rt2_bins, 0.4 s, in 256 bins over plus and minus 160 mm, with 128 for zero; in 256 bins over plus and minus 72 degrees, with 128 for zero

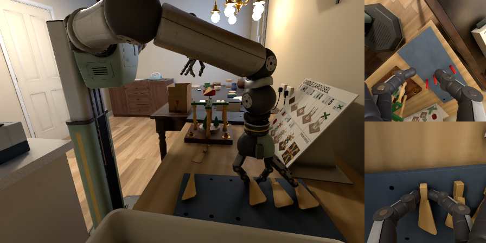R 561 -421 41, 2 3 -100, 99 -13 2, 8, tips 0 -16 145, 23 100 131, 0 10 146, -23 99 132. L 446 341 282, 1 0 -100, 83 56 1, 30, tips 0 25 145, 23 -102 129, 0 -23 147, -23 -101 130. Base. Camera 389 -868 371, -4 95 -32, 100 3 -5

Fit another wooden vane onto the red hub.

0 128 128 136 128 128 128 255 128 128 128 128 124 132 128 128 129 128 124 130 128 128 128 128 128 128 194 128 128 128 128 128 128 128 128 128 128 128 128 128 128 128
